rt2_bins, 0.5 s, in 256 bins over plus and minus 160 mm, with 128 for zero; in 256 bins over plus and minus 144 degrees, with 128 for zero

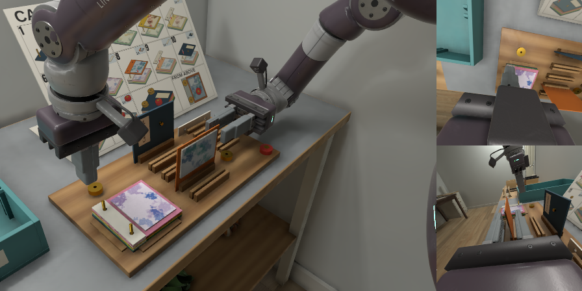R 498 -26 95, 18 98 -1, 98 -18 2, 27. L 601 196 99, 15 -2 -99, -20 -98 -1, 0. Base. Camera 252 455 450, 37 -72 -59, -87 -50 7

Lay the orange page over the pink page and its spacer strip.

0 129 135 128 128 128 128 183 128 128 128 128 128 128 255 128 128 128
